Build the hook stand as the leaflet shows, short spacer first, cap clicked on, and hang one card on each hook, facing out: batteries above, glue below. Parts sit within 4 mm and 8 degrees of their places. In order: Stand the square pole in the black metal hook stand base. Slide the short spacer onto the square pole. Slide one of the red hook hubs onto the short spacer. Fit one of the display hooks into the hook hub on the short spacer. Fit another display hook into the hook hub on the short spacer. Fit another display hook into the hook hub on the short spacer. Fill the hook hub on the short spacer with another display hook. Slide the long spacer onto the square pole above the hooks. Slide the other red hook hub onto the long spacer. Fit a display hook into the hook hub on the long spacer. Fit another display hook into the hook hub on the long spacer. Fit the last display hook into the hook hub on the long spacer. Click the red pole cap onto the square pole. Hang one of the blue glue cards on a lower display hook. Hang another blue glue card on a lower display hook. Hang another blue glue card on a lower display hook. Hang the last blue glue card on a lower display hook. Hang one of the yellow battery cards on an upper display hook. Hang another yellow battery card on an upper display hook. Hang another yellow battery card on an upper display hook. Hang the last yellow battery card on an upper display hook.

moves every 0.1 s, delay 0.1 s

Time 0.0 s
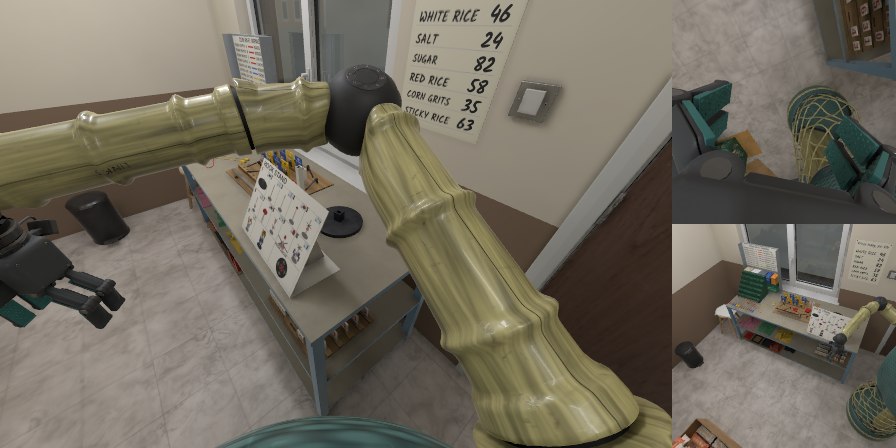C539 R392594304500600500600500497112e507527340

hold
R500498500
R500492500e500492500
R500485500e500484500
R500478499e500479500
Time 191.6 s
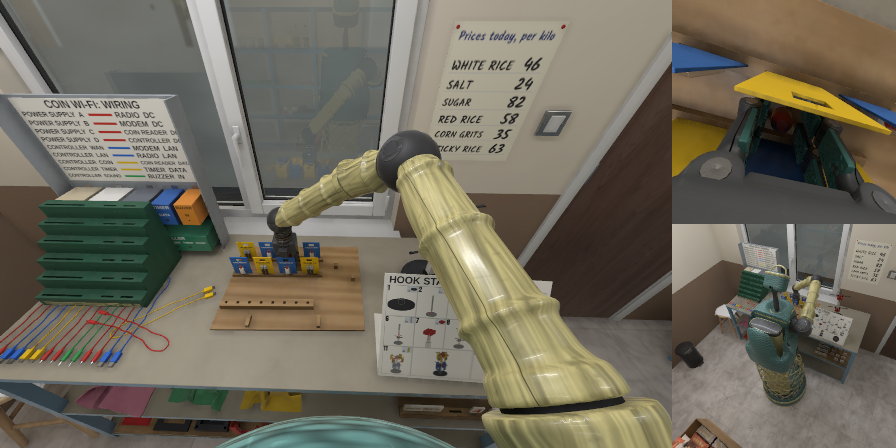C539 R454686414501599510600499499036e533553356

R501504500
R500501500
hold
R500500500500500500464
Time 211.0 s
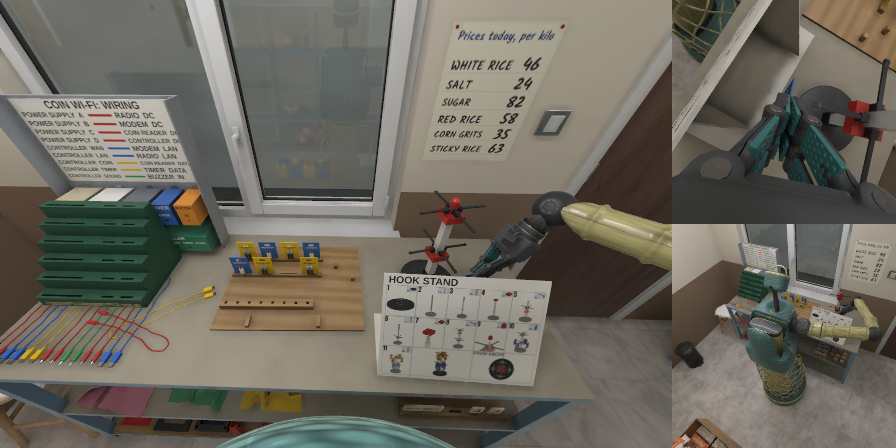C539 R602641362454588490481501598001e680572260

R489510512
R496507508
R499504504
hold
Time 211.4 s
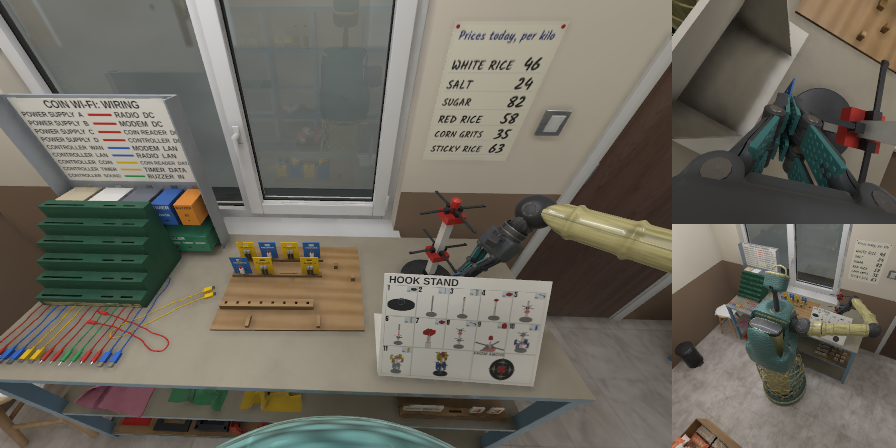C539 R598646367454588490481501598001e678571267

hold
hold
R496501505501500499500
R493503512502501498500
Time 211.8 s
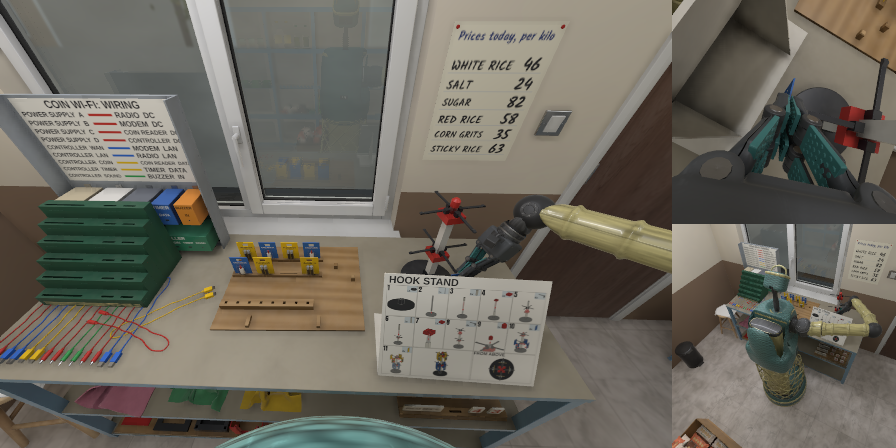C539 R597646367454588491481500598001e678571268

R493502517
R495500521
R495499522
R495500520
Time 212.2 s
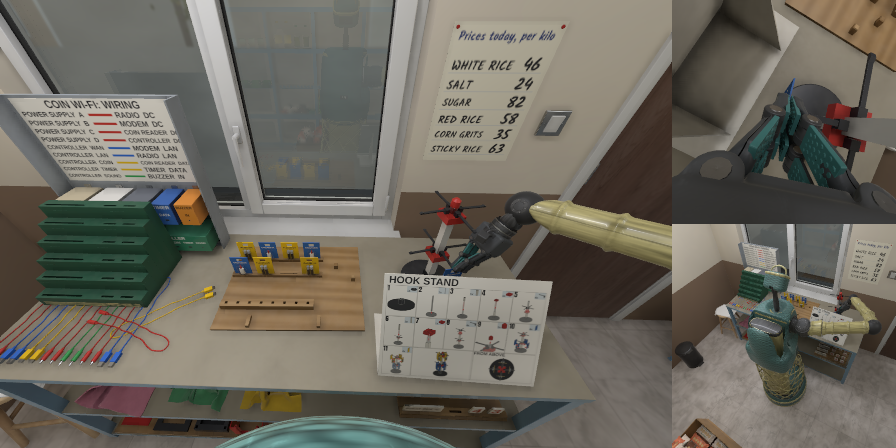C539 R595647374455589492482499598001e676569275

R496502515
R497503509e497503508
R499502504
R500501501
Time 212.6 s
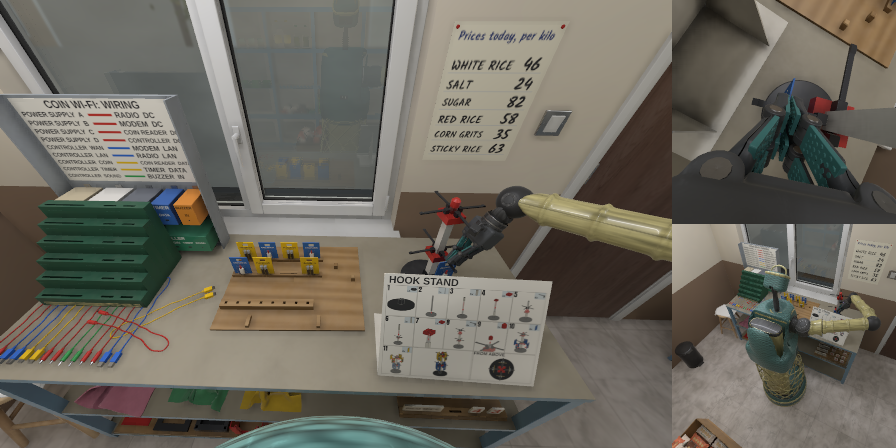C539 R594648381456589492482499598001e673568281

hold
hold
R499500500500500500510
R499500500500500500507
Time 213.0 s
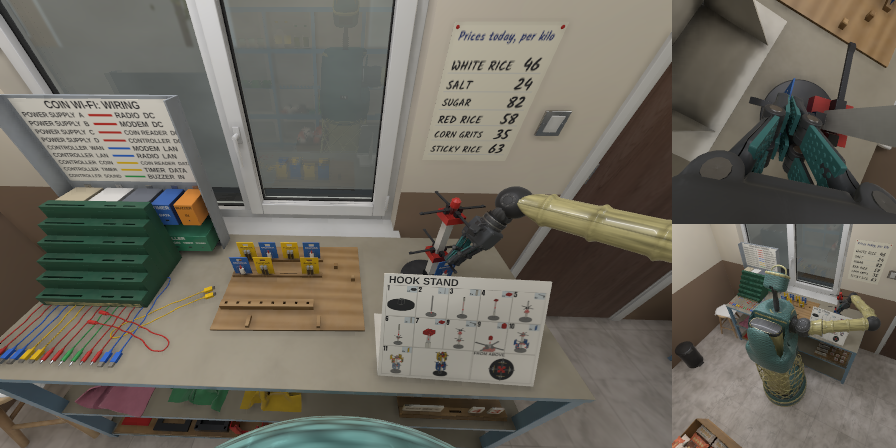C539 R594648381455589493482499598003e673568281

hold
hold
hold
hold
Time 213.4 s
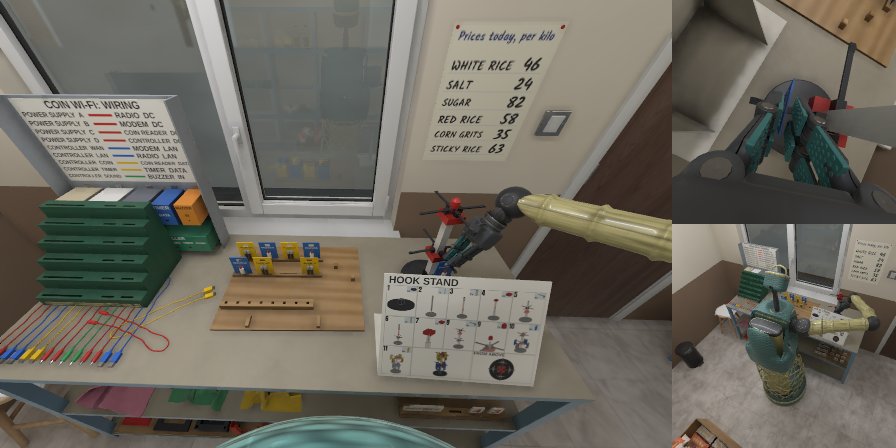C539 R594648381455589493482499598013e673568281

hold
R504491499
R508483498
R513476493
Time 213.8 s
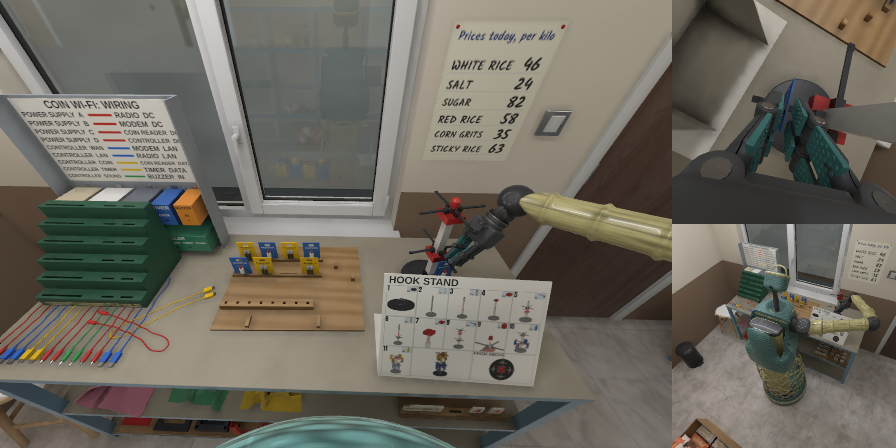C539 R595646381455589493482499598013e673568281

R516473488
R517474486
R517478489499499500505
R517484500
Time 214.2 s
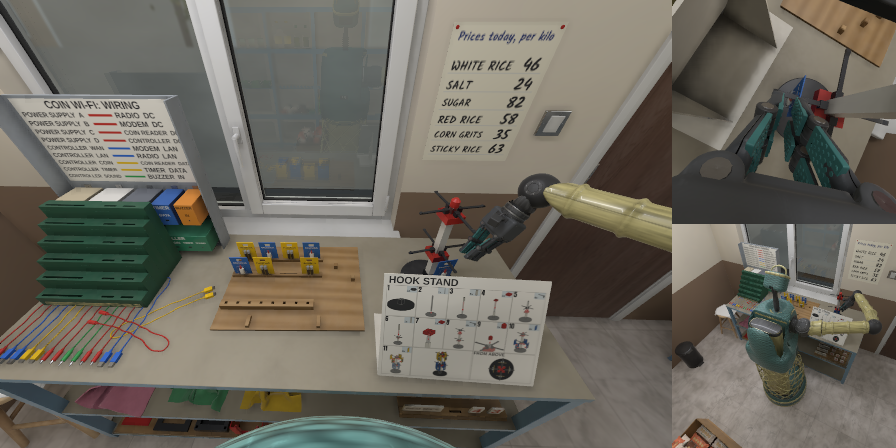C539 R602635377455589493482499598013e676567273

R516488510500500500500
R508480510
R500468506
R494454502500501499500e498491502
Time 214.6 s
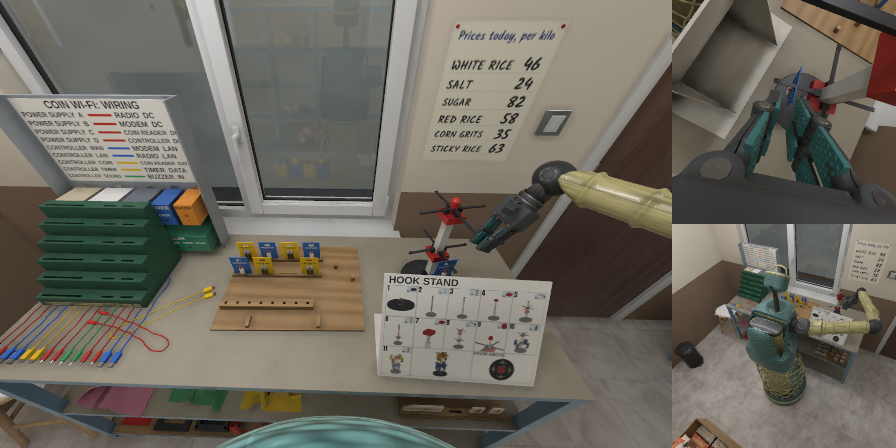C539 R607625379455589493482499598018e676564271

R490443502e497488503
R485438503500501500500e495483507
R479439505500502501500e493479510
R466447507e488477520
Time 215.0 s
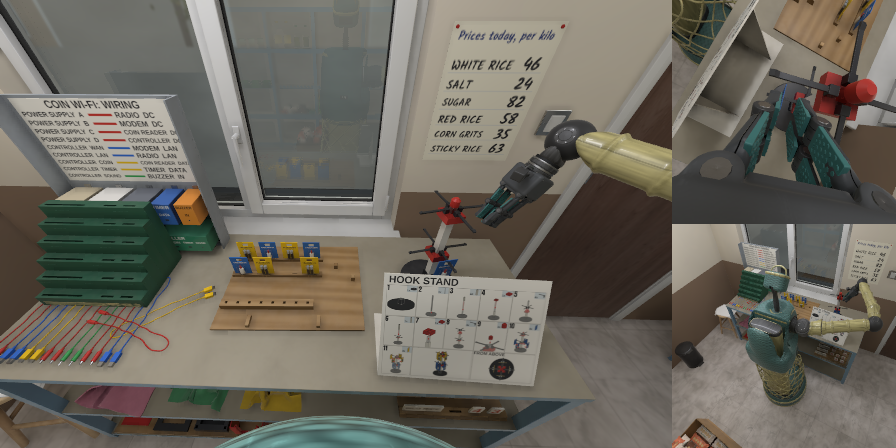C539 R603602381455589494484498599018e675560272

R454457510499501500500e484475526
R443472514499502500500e481478532
R437485516
R436495516500501501500
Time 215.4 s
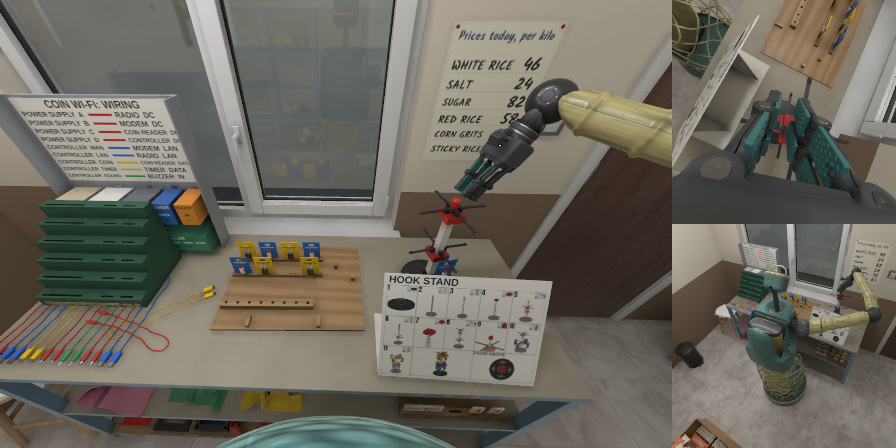C539 R582586386455589495487499599018e669550283

R436499515501502501500
R434501515e472486537
R434500515e469487538
R434501516500502501500e466486538
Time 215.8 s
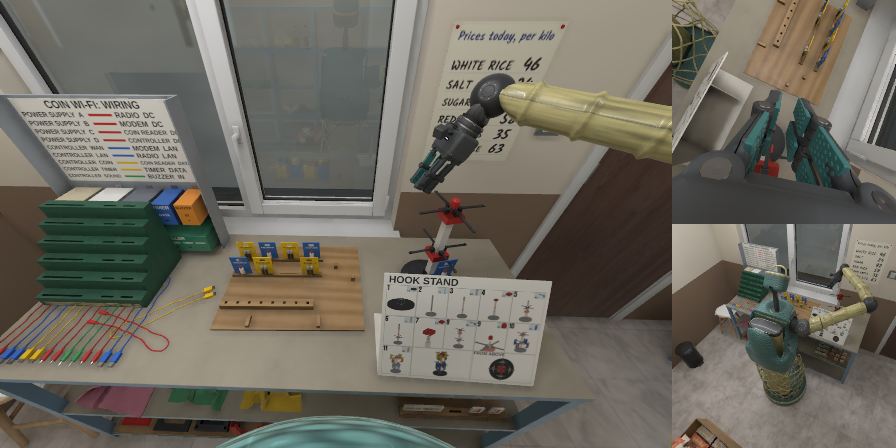C539 R550585394455589496488498599018e653540304

R435501516e464487536
R436500516501502501500e461488536
R435500516e459489535
R435501516501501501500e456489534
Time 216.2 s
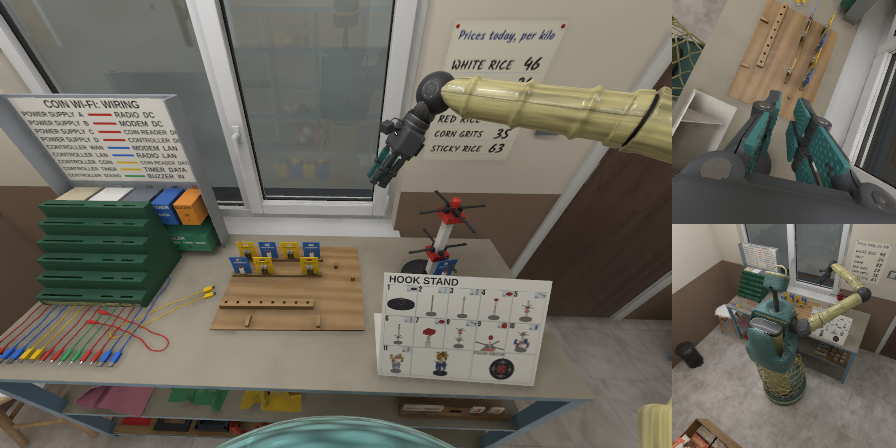C539 R526585401455589497490498600018e640535316

R435502516501502501500e455491532
R435501516e452492531
R436500516501502501500e450493529
R436501516e448495527
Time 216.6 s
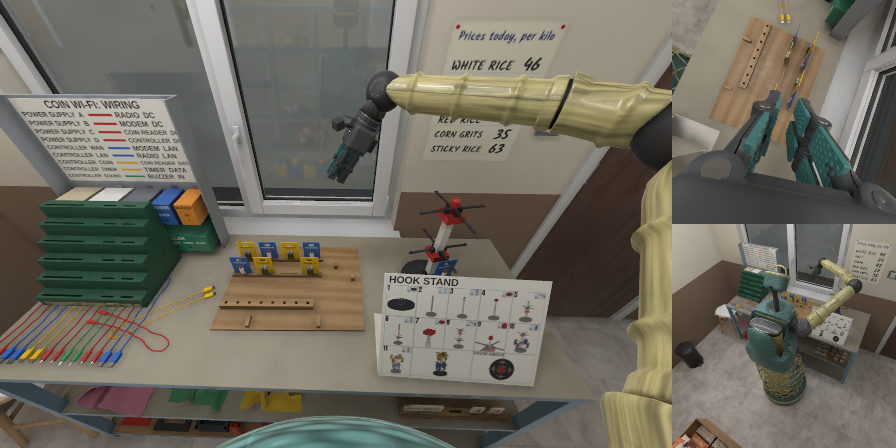C539 R494585409454589498493498600018e614530334

R435502516501502501500e446498526
R435506516e445501524
R436511516501502501500e445504522
R441523515501502501500e449510520
